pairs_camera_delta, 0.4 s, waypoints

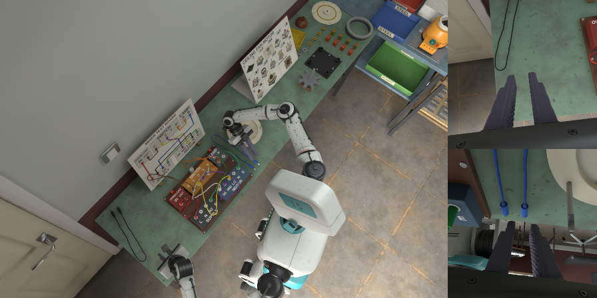R 155 37 1912, 50 73 48, 68 -67 32, 23. L -258 444 1552, -43 4 90, 63 -71 33, 20. Base. Camera 1825, 5 -39 -92

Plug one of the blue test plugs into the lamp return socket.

R: position x=+4 y=+22 z=+35 rotation rx=+0.3 ry=-2.3 rz=-5.1 | L: position x=+0 y=+0 z=+0 | base forward=+0 left=+0 turn_left=+0.0
